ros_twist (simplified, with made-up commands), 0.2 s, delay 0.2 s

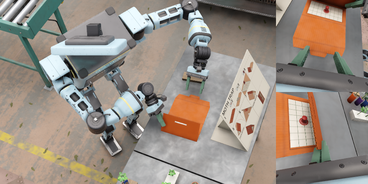R 544 69 39, 73 -6 -68, 44 -72 54, 1. L 487 324 56, 34 -58 -74, -86 -52 1, 68. Base. Camera 1449 -441 1787, -54 24 -81, 57 81 -13

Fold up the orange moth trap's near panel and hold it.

right_twist: {linear: {x: 0.000, y: 0.000, z: 0.000}, angular: {x: 0.00, y: 0.00, z: 0.00}}
right_gripper: {position: 0.000}
left_twist: {linear: {x: 0.012, y: -0.011, z: -0.030}, angular: {x: 0.00, y: 0.00, z: 0.00}}
left_gripper: {position: 0.068}
cmd_vel: {linear: {x: 0.000, y: 0.000}, angular: {z: 0.00}}
